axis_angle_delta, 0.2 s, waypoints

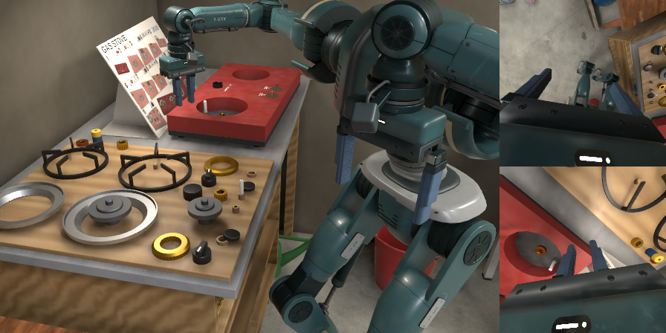R 305 -484 140, 0 0 -100, 98 20 0, 27. L 315 272 269, 0 0 -100, 22 -98 0, 110. Base. Camera 699 643 586, -41 -78 -48, -89 46 0

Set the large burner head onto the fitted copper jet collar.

right position: 3.8 4.0 0.2; rotation: 0.89 -0.46 0.03 0.2
left position: 0.0 0.0 0.0
